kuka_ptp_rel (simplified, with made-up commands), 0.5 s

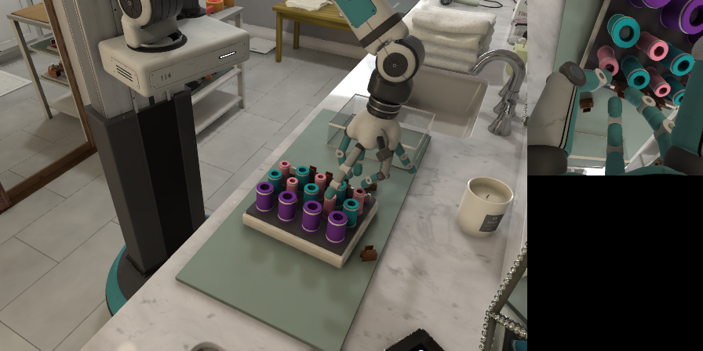R joints -13 42 90 -7 53 -150, 618 105 135, -8 -12 -99, -97 22 5, 23, tips 0 -20 146, 112 -36 130, 11 16 147, -12 16 146, -112 -37 130. Torso joints 771. Base. Camera 970 -501 672, -57 54 -62, 69 73 0

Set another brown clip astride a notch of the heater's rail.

PTP_REL {A1 9.23, A2 11.17, A3 -19.55, A4 12.56, A5 13.33, A6 -2.08}
GRIP(23.2)
SET_little({little_x -2.2, little_y -0.3, little_z -2.6})
